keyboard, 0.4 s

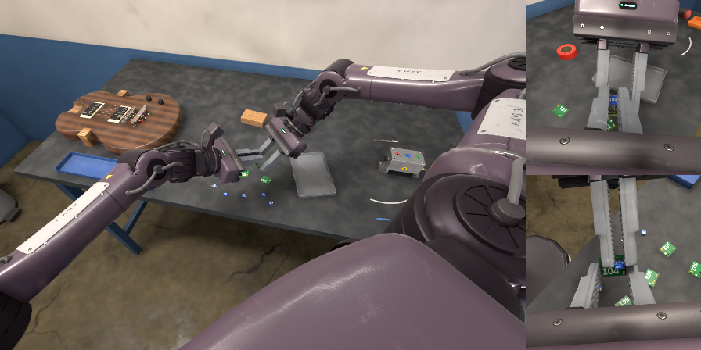R -3 513 439, -65 71 -29, -48 -9 87, 29. L -17 487 437, 78 41 48, 48 9 -87, 9. Camera 1491, 0 79 61, 100 0 0

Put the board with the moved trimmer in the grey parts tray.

R> x28 L> a2 f3 s1 x9
